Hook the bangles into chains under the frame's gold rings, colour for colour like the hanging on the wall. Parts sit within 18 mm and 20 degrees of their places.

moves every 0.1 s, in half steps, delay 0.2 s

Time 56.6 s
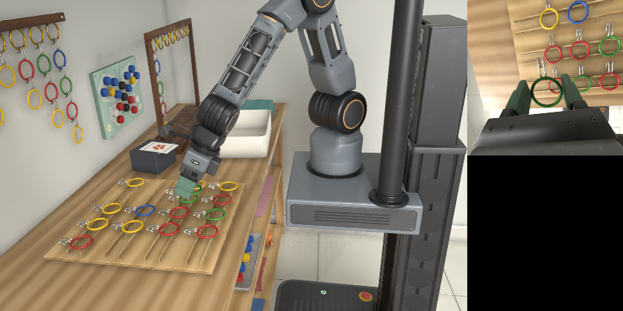C524 R463604454454589501515507599054e544506489

R488450597496500507500
R488452599497500509500
R489452600499500510500
R491454601500502513500
R491454602499502515500
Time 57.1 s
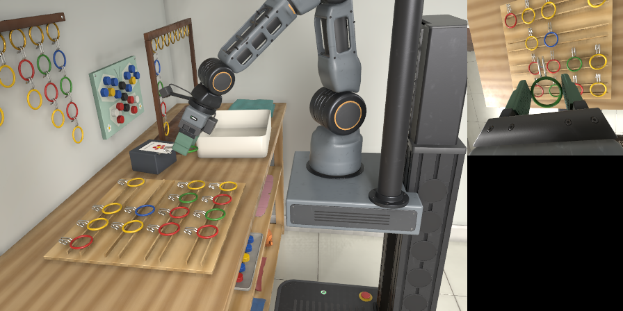C524 R460588483448585495513513598054e558503498

R493454603501504515500
R494456604502506518500
R496458604504506518500
R496458606506506519500
R491460607506506519500
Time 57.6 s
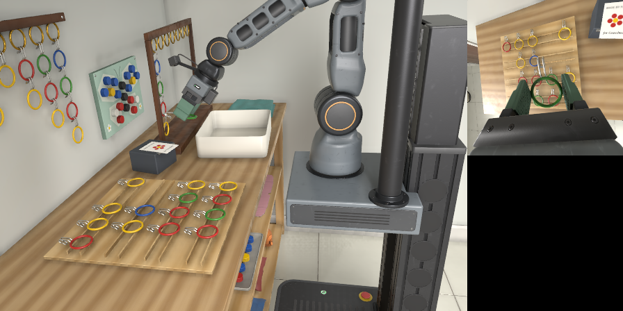C524 R459577508437577496514516598054e567503498

R489462608504506518500
R483466606504506518500
R477468604502504518500
R469470604501500522500
R465470602501498523500
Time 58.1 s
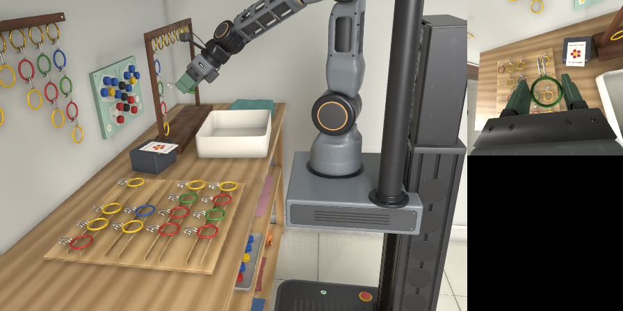C524 R456566537424564502515515598054e562503499

R463472602500498525500
R463472602500498530500
R465474604502498532500
R468476605506500534500
R474476607507502534500
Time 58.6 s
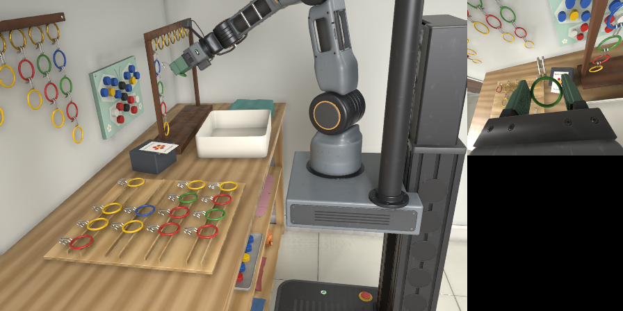C524 R445557569409541500508518598054e548506513

R481478607509502535500
R487482607514504534500
R489484606514508534500
R494488604514510534500
R498492599516510533500
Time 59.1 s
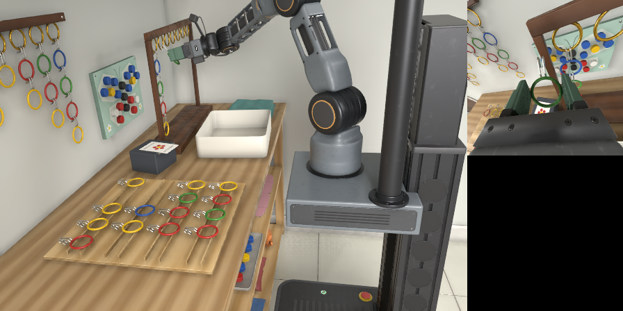C524 R441552595401513504506511599054e538515532

R496496585516510529500
R491500569511510523500
R486502546508508515500
R483502526505504510500
R487500508
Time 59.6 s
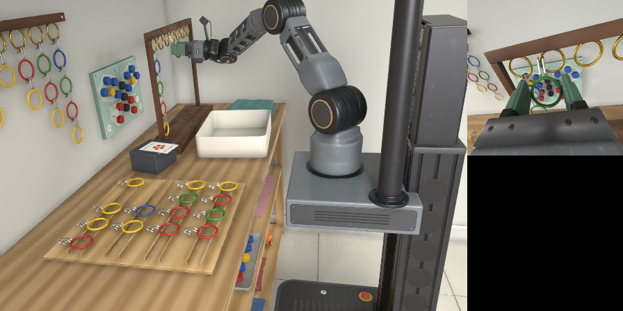C524 R440550619402486513513501599054e532527547

hold
hold
hold
hold
R500500500
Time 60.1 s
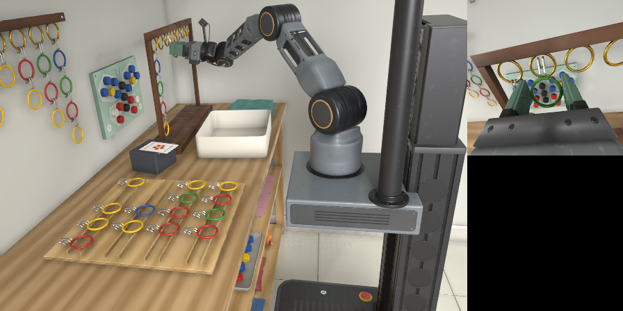C524 R438550621403482514514500599054e530529548

hold
R494504500
R483510501
R474516502
R472524503
R476526502
R482522502
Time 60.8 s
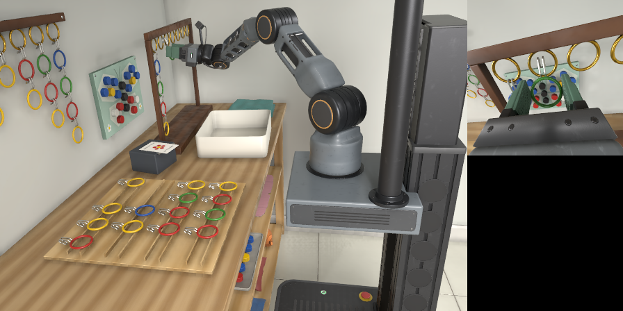C524 R433554621403482514514500599054e527533549

R491520501
R498518499
R503516499500500500513
R503512499
R502506501
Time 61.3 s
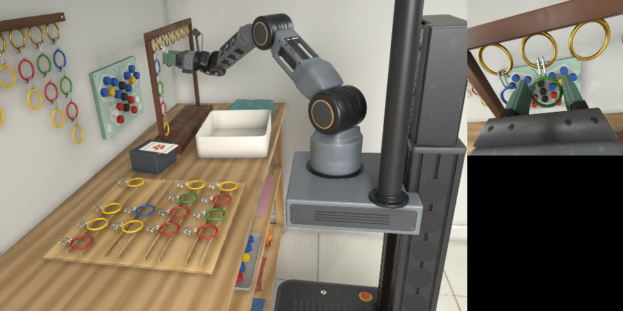C524 R431560621403482514514500599054e525536551

hold
hold
hold
hold
R500500500
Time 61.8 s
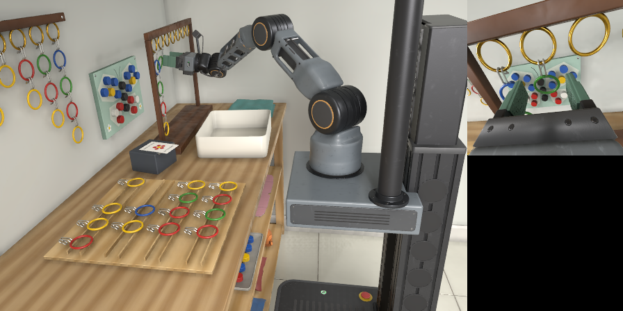C524 R431560622403482514514500599067e525536551

hold
hold
hold
R525500496
R550500489499500497500
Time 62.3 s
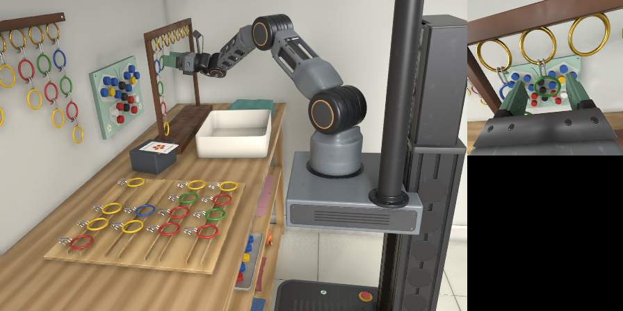C524 R431560622403482514514500599067e525536551

R570500469498498493500
R577504446496496486500
R567508421493494478500
R550512403491492471500
R526518393489492469500
